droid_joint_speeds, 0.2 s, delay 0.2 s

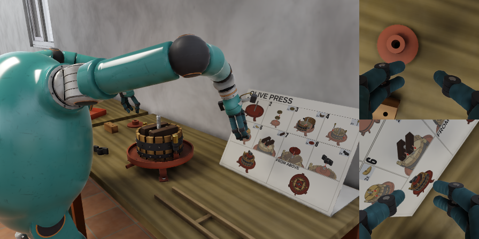R joints 84 103 -85 109 -101 61 12, 460 -504 976, 35 -20 -91, -89 -37 -26, 37, tips 0 -28 145, 12 26 147, -12 27 147. L joints 92 55 -87 81 -97 63 -43, 613 215 910, 31 -1 -95, -4 -100 0, 38, tips 0 28 145, 12 -26 147, -12 -27 147. Torso joints 478. Base. Camera -457 -962 1338, 74 60 -30, 62 -78 -3

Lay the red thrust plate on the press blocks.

[0.00, 0.00, 0.00, 0.00, 0.00, 0.00, 0.00, 0.71, 0.000, 0.000, 0.000, 0.000, 0.000, 0.000, 0.000, 0.000, 0.000, -0.09, -0.04, 0.03, -0.31, 0.09, -0.07, -0.31, 0.70, 0.000, 0.000, 0.000, 0.000, 0.000, 0.000, 0.000, 0.000, 0.000, 0.000, 0.000, 0.000, 0.00]
